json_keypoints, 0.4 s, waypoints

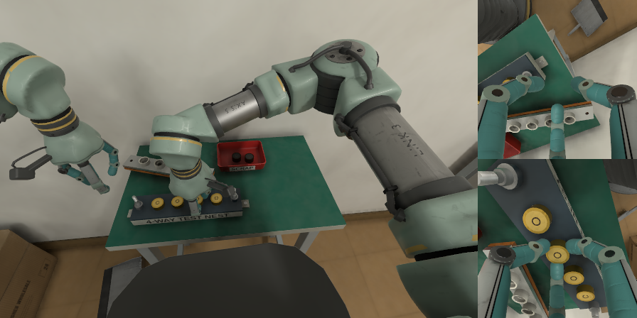R 412 54 47, 15 0 -99, -49 87 -8, 24, tips 0 -19 146, 16 11 146, -19 10 146. L 442 261 127, 0 0 -100, 5 100 0, 39, tips 0 28 147, 24 -14 147, -23 -13 146. Base. Camera 105 -9 503, 69 -10 -72, -14 -99 0
{"right": {"points": [393.2, 54.2, 165.2, 422.3, 34.9, 48.3, 400.9, 73.0, 44.9], "thumb": [0.0, -18.7, 146.4], "index": [16.5, 10.7, 145.9], "middle": [-18.7, 10.1, 145.8]}, "left": {"points": [441.9, 260.9, 246.6, 443.1, 290.4, 126.7, 440.1, 231.9, 126.6], "thumb": [0.0, 27.6, 147.0], "index": [23.8, -13.8, 146.5], "middle": [-23.3, -13.2, 146.1]}, "base": [0.0, 0.0, 0.000]}

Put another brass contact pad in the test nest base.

{"right": {"points": [396.8, 55.6, 163.1, 422.3, 42.4, 45.7, 408.2, 67.6, 43.3], "thumb": [0.0, -2.2, 137.4], "index": [-1.5, -2.2, 135.9], "middle": [3.2, -0.9, 132.8]}, "left": {"points": [442.1, 260.5, 246.6, 443.3, 290.1, 126.7, 440.3, 231.9, 126.5], "index": [23.3, -13.7, 146.6], "middle": [-23.2, -13.1, 146.2]}, "base": [0.0, -0.1, -0.001]}
